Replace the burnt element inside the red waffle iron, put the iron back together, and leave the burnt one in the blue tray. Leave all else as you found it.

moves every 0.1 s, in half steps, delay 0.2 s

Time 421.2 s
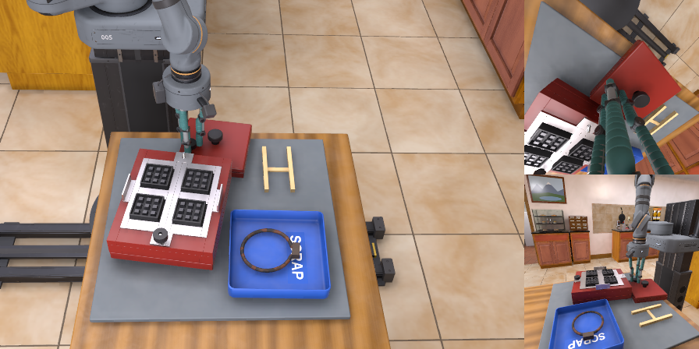C547 R470746506500600500520500598026e441623521

hold
R500488500
R501472496500498500500
R499450484500490500500
R499436467500482500500
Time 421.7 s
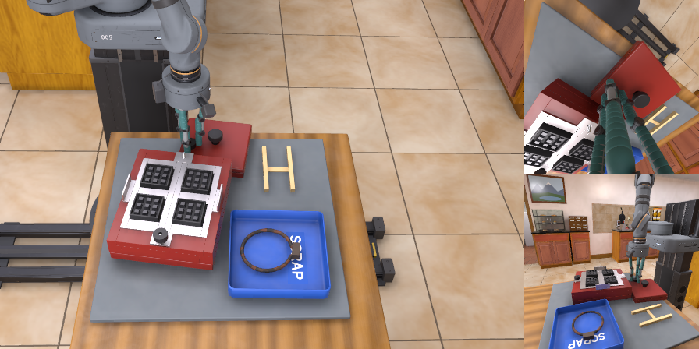C547 R470744506500600500520500598026e440621522

R498436451500474500500
R498446436500466500500
R498458434499464502500
R498472442499468502500
R500496463498480501500
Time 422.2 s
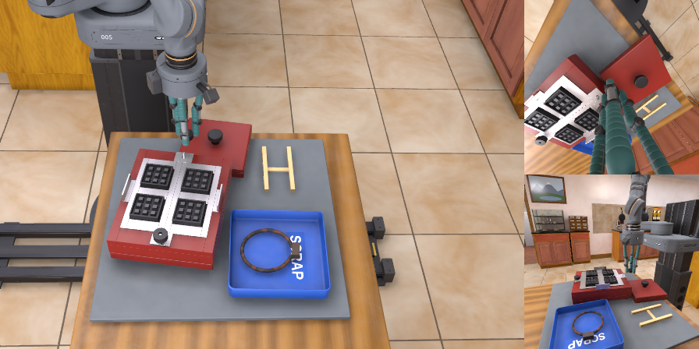C547 R469729494501600501497499600026e433614517

R499520484
R501524496500498500500
R500514500
R500506500
hold
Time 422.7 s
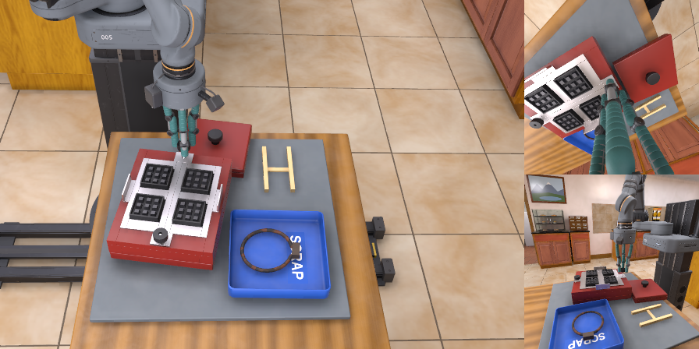C547 R469730487500600501484499599026e435616513

hold
hold
hold
R500502500500484500500
R498506501498464501500
R498506501498434501500
